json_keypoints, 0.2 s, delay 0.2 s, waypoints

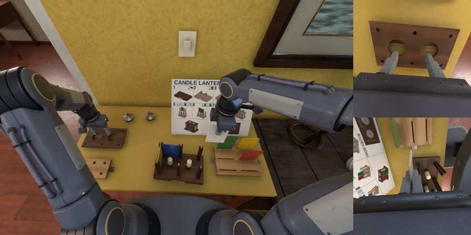R 376 -138 1044, 1 0 -100, -100 2 -1, 2. L 457 404 873, 0 0 -100, -1 100 0, 60. Base. Camera 48 4 1528, 62 3 -78, 5 -100 0
{"right": {"points": [375.4, -137.7, 1164.4, 387.2, -138.4, 1044.4, 364.9, -137.8, 1044.3]}, "left": {"points": [456.9, 404.5, 992.8, 456.9, 444.3, 872.7, 457.6, 364.7, 872.8]}, "base": [0.0, 0.0, 0.000]}

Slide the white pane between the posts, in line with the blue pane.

{"right": {"points": [361.5, -54.1, 1187.4, 372.1, -54.6, 1067.4, 351.8, -53.4, 1067.3]}, "left": {"points": [456.8, 405.3, 992.1, 456.8, 444.9, 872.1, 457.4, 365.3, 872.2]}, "base": [-0.8, 0.0, 0.000]}
